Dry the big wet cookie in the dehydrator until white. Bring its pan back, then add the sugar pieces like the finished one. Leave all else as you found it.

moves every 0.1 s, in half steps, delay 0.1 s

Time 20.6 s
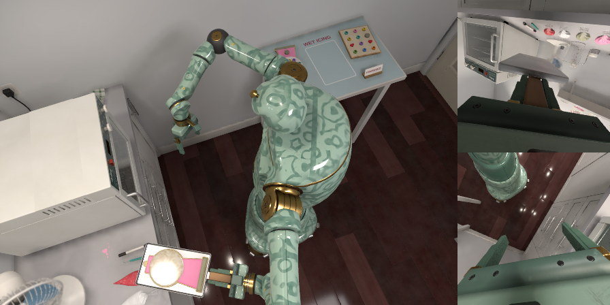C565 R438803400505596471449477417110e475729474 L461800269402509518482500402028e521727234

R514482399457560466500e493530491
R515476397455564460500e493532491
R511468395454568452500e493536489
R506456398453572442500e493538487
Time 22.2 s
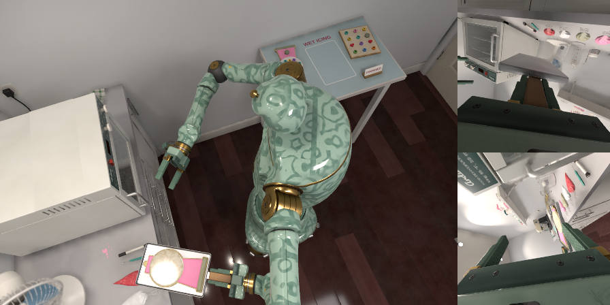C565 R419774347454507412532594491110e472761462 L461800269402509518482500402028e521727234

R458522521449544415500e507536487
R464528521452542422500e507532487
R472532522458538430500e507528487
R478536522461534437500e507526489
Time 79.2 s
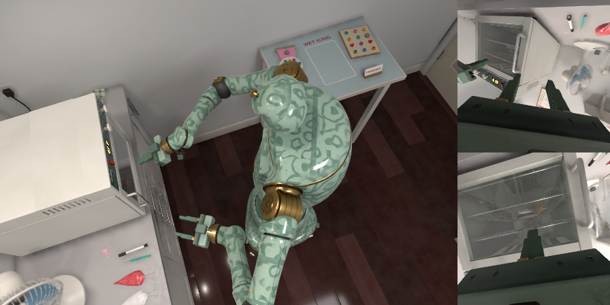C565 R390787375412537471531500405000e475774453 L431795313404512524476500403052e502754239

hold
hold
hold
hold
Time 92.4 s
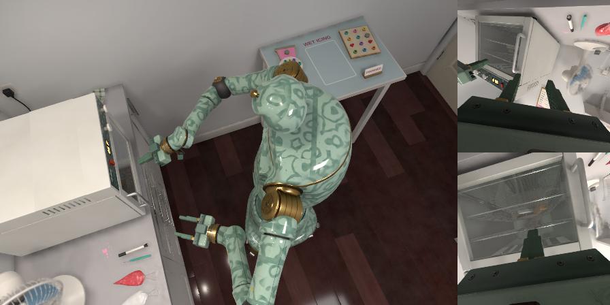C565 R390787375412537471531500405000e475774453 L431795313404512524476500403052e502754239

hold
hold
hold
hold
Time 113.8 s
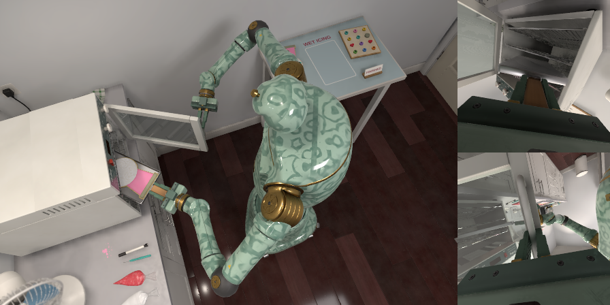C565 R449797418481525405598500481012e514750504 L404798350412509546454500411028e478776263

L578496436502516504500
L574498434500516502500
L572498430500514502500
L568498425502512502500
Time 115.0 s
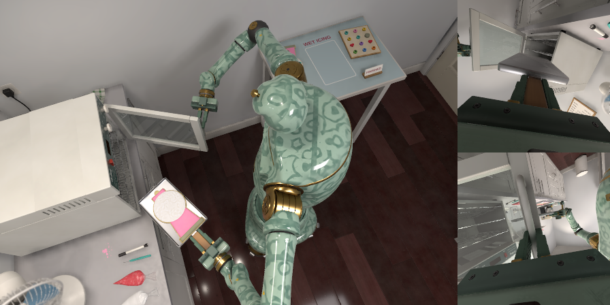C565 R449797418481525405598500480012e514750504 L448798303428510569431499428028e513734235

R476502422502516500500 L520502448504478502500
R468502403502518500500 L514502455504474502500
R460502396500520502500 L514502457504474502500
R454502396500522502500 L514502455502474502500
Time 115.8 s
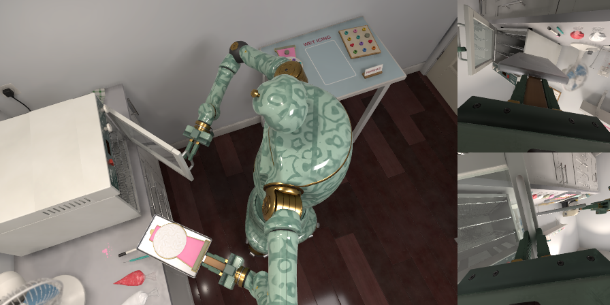C565 R435797378455526414589500453012e494762489 L457800282408510538461499408028e518728235

R425502414500522502500 L516500457502478504500
R423502417502522500500 L515500461502480502500
R416502423502522500500 L513500467502482502500
R412502426502522500500 L510500475502486504500
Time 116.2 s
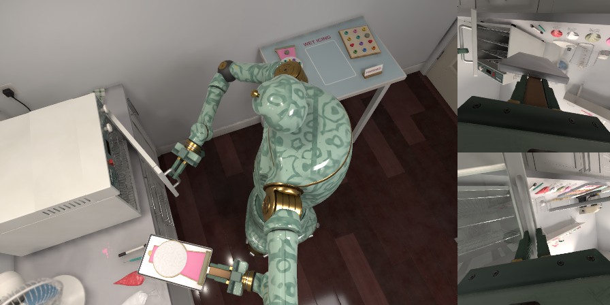C565 R420797360442526423580500439012e481769471 L461800272403510522478500402028e518728235

R413502435500520500500e460506400 L505498486502492504500
R418502445500518502500
R427500456500516502500 L500496500
R433500464502514500500
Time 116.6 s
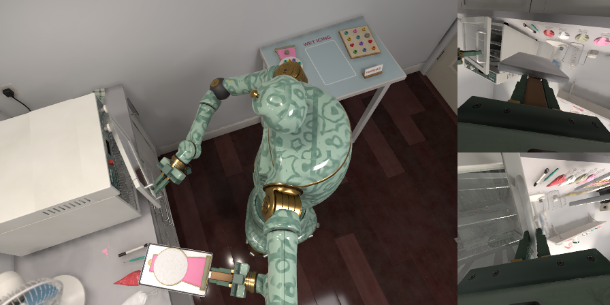C565 R403797346431525432570500429012e473772450 L462801269402510517483500401028e518728235

R444500471502512500500
R459500481502508500500
R473500488502506500500
R481500492500504500500
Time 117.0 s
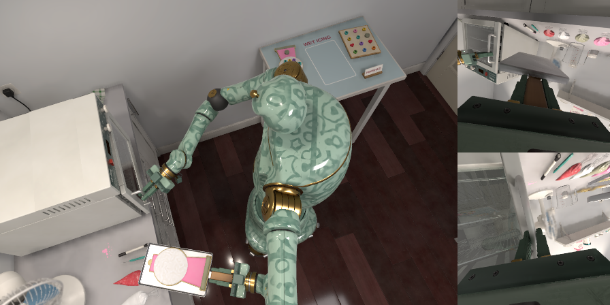C565 R392797340426526438564500423012e471772437 L462801269402510517483500401028e518728235

R483500493500504500500
R483500493
R488500495500502500500
R492500497
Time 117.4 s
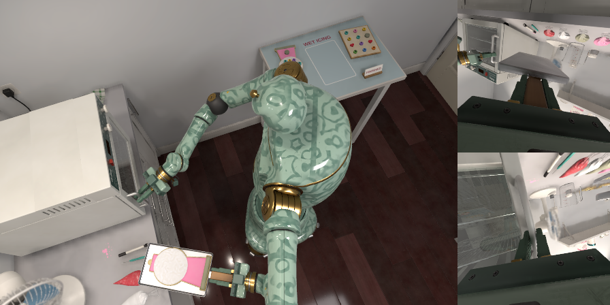C565 R388797339424526440562500422012e470771431 L462801270402510517483500401028e518728235

hold
hold
hold
hold
hold
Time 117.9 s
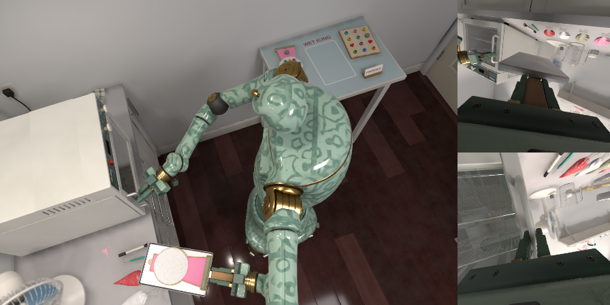C565 R388797339424526440562500422012e470771431 L463801270402510517483500401028e518728235

L496494500
L496494500501500506500
hold
hold
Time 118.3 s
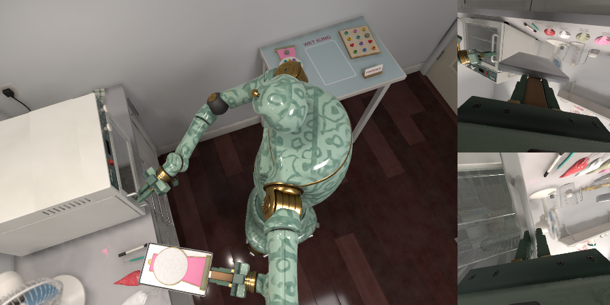C565 R388797339424526440562500422012e470771431 L462800270402509517483500401028e518728235

R498500500500500500500
hold
hold
hold
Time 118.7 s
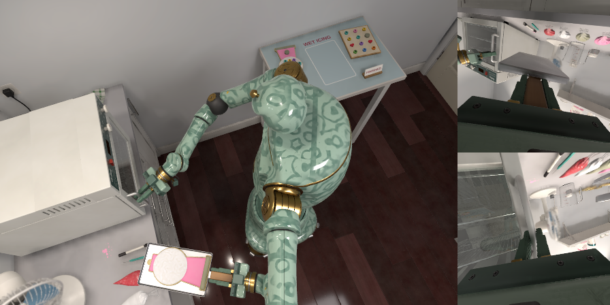C565 R388797339424526440562500422012e470771431 L462801269402509517483500401028e518728234

R500500500
hold
hold
hold
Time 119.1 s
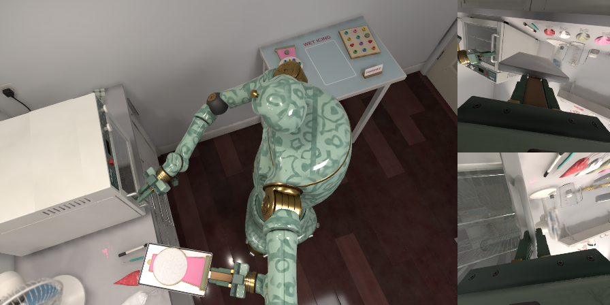C565 R388797339424526440562500422012e470771431 L462801269402509517483500401028e518728234

R500500500500500500534
hold
hold
hold
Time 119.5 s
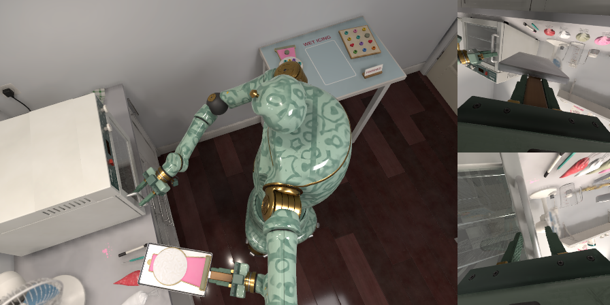C565 R388798339424526440562500422046e470771431 L462801269402509517483500401028e518728235

hold
R515492513
R534486529
R547482544502506496500
R550482552505512488500
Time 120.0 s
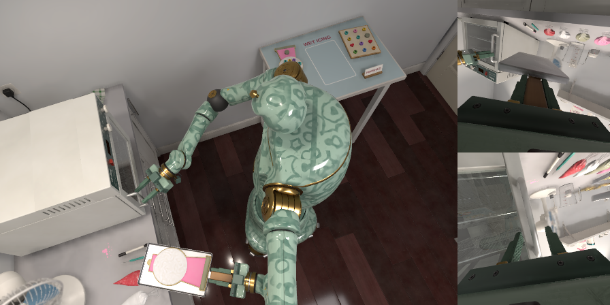C565 R393796343424526440562500421046e471772436 L462801269402509517483500401028e518728235

R546484554507518483500
R542486552510522479460e497482536
R540488551510524475460e496480526
R538488551510526473475e497484518
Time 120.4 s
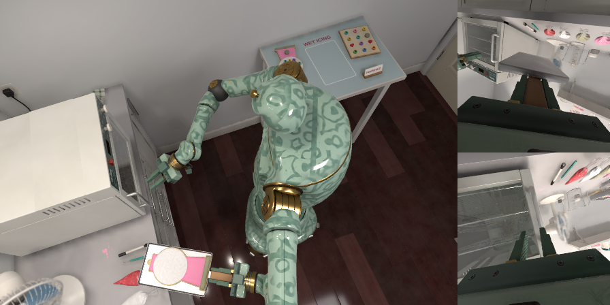C565 R402793353421539453550497414010e471770447 L462801269402509517483500401028e518728235

R538488553510526475500e497488512
R540488553512526475500
R540488553512526475500
R538486553510526475500
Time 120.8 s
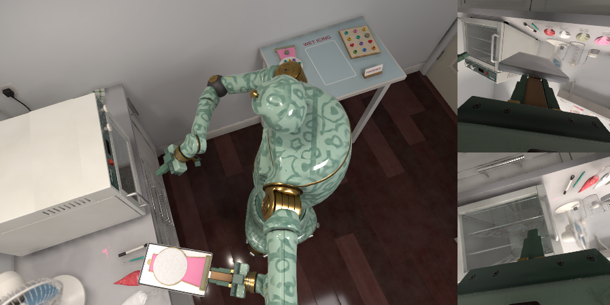C565 R410790365423556471533496406000e471768450 L462801269402509517483500401028e518728235

R538486551510526475500
R540486553510526473500
R536488547510522477500
R529490539508518481500
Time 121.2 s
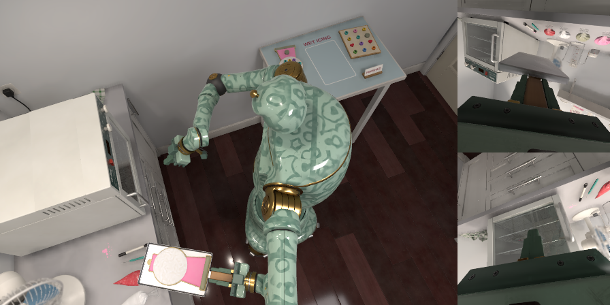C565 R418788375431571488515497401000e470766451 L462801269402509517483500401028e518728235

R520494524505514488500
R509496511
R502498502502502498500
hold
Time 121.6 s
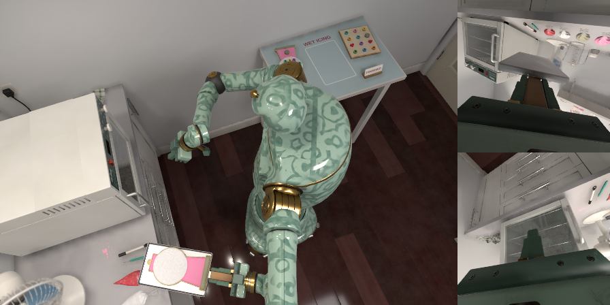C565 R421787379435576495507500400000e469763451 L462801269402509517483500401028e518728235

hold
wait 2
L502494502
hold
hold
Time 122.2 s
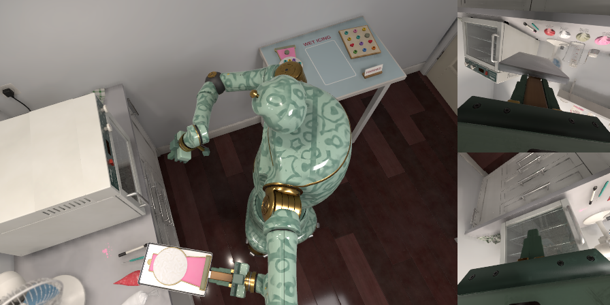C565 R421787379436576495507500400000e469763451 L462800270402509517483500401028e518728235

hold
B499499499
B497497497
B495494494
B492491491
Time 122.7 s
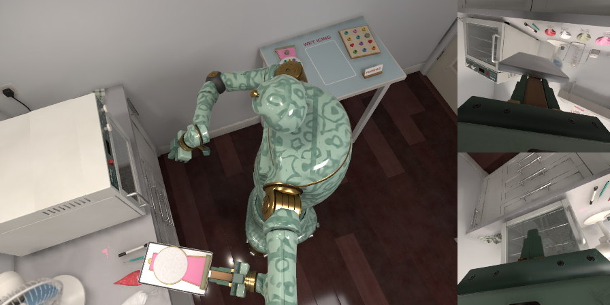C565 R421787380436576496507500400000e470763451 L462801270402509518482500402028e518728235

B489488487
B486485484
R504498502 B483482481
B480479479
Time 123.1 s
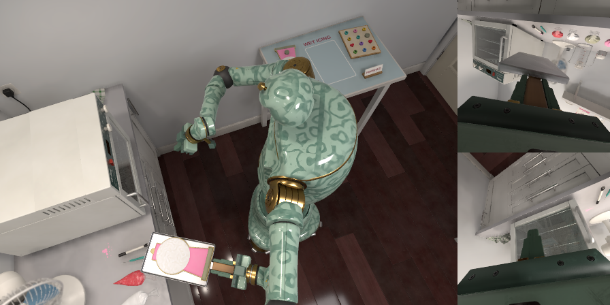C565 R428787390436576498503500400000e478763458 L464801278403509521479500402028e519728240

B477477475
B475474473
B473472470
B471469468
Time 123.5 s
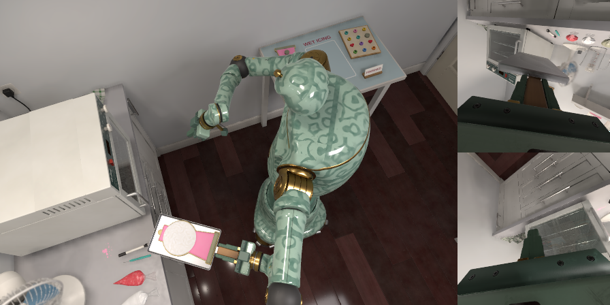C565 R441787407436576503495500400000e495763470 L469801293405509529471500404028e520728250

B469468465
B466465463
B464464462
B463462460
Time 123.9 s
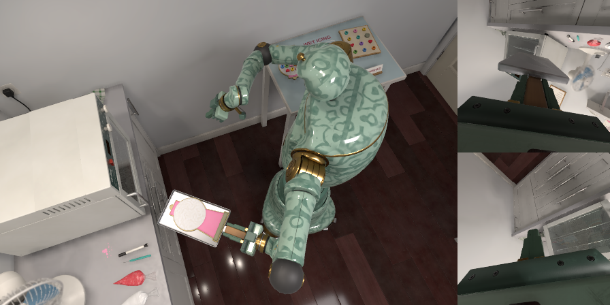C565 R460787429436576510485500401000e520763486 L476801313408509538462500408028e523728264

B462461458
B461460457
B459459456
B458458455
